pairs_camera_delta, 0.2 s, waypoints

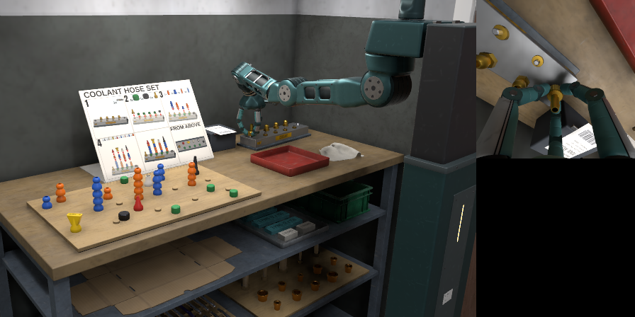R 52 -104 1901, -2 95 30, -57 24 -79, 20, tips 0 -19 151, 15 9 152, -17 10 152. Base. Camera 548, 2 -95 -31

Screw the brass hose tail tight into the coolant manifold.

position x=+0 y=-1 z=+0 rotation rx=+0.0 ry=-0.7 rz=-0.2 grip=-14 thumb thumb_x=+0 thumb_y=+3 thumb_z=-1 index index_x=-4 index_y=-2 index_z=-2 middle middle_x=+4 middle_y=-3 middle_z=-2 | base forward=+0 left=+0 turn_left=+0.0
